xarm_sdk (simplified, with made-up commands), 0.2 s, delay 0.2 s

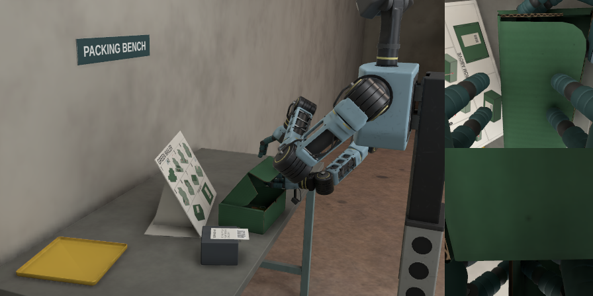R 453 -114 904, 99 -8 -8, 9 99 6, 0, tips 19 -10 130, 19 3 130, -19 7 130, -19 -6 129. L 420 -41 1001, 50 0 -87, -87 1 -50, 54, tips 19 36 131, 19 -34 131, -19 -34 131, -19 35 131. Base. Camera -101 1591 1493, 38 -89 -26, -92 -40 2
right.set_servo_cartesian([453.4, -114.1, 904.1, 141.0, 84.3, 136.2])
right.set_gripper_position(0)
right.move_thumb(18.6, -9.8, 129.6)
right.move_index(18.6, 3.2, 129.7)
right.move_middle(-18.6, 7.0, 129.9)
right.move_ring(-18.6, -6.1, 129.4)
left.set_servo_cartesian([419.7, -41.4, 1000.8, -150.1, 0.1, -90.4])
left.set_gripper_position(409)
left.move_thumb(18.5, 36.2, 131.1)
left.move_index(18.6, -33.7, 131.0)
left.move_middle(-18.6, -34.2, 131.5)
left.move_ring(-18.6, 35.0, 131.4)
base.move(0.0, 0.0, 0.0)

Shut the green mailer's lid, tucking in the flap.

right.set_servo_cartesian([452.9, -114.3, 904.3, 140.2, 84.3, 135.3])
right.move_thumb(18.5, 6.3, 121.7)
right.move_index(18.6, -19.9, 114.7)
right.move_middle(-18.6, -16.6, 115.2)
right.move_ring(-18.6, 20.7, 111.1)
left.set_servo_cartesian([416.8, -40.3, 1010.1, -149.9, 0.2, -90.4])
left.set_gripper_position(363)
left.move_thumb(18.6, 33.9, 131.0)
left.move_index(18.6, -34.2, 131.0)
left.move_middle(-18.6, -34.4, 131.3)
left.move_ring(-18.6, 33.9, 130.3)
